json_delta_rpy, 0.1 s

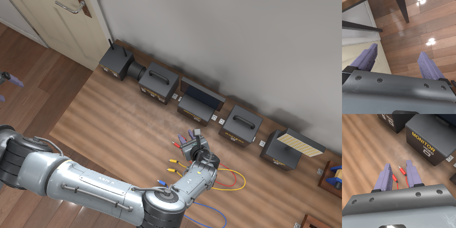R 330 -563 999, 48 52 -71, 72 -69 -3, 34. L 253 206 983, 4 -33 -94, -79 57 -23, 94. Base. Camera 90 -600 2110, 26 11 -96, 36 -93 -1

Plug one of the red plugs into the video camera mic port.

{"right": {"position": {"x": -2.2, "y": -7.3, "z": -13.5}, "rotation": {"roll": 0.9, "pitch": -0.6, "yaw": 3.7}}}
